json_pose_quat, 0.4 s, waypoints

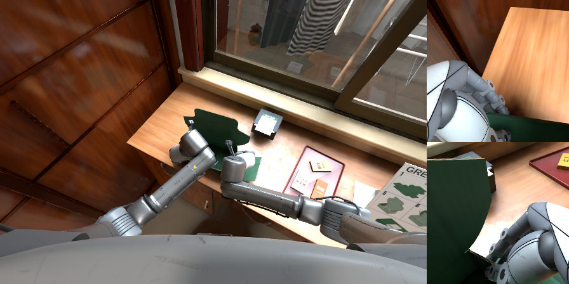R 535 -97 44, 53 30 -79, 23 -95 -20, 0, tips 17 42 133, 25 56 135, 6 56 134, -12 53 130. L 529 139 54, 39 -24 -89, 18 -93 33, 19, tips 16 -35 132, 26 -64 134, 7 -77 136, -12 -75 131. Base. Head 2 58. Camera 120 1 816, 53 2 -85, 4 -100 0
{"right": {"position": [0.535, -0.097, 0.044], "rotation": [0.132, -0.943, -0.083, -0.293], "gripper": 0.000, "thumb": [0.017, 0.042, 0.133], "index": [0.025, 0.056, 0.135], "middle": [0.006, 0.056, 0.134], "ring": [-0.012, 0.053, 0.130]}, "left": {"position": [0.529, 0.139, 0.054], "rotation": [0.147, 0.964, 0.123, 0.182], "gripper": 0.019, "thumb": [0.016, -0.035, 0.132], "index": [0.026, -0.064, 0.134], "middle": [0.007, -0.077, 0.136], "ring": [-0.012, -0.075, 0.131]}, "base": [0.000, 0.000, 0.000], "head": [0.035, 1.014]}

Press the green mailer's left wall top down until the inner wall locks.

{"right": {"position": [0.535, -0.097, 0.040], "rotation": [0.136, -0.944, -0.084, -0.290], "thumb": [0.012, 0.081, 0.111], "index": [0.019, 0.031, 0.122], "middle": [0.006, 0.051, 0.132], "ring": [-0.011, 0.045, 0.127]}, "left": {"position": [0.529, 0.143, 0.046], "rotation": [0.142, 0.965, 0.127, 0.179], "gripper": 0.005, "thumb": [0.020, -0.070, 0.115], "index": [0.022, -0.047, 0.125], "middle": [0.006, -0.063, 0.130], "ring": [-0.011, -0.068, 0.129]}, "base": [0.000, 0.000, -0.001], "head": [0.032, 1.012]}
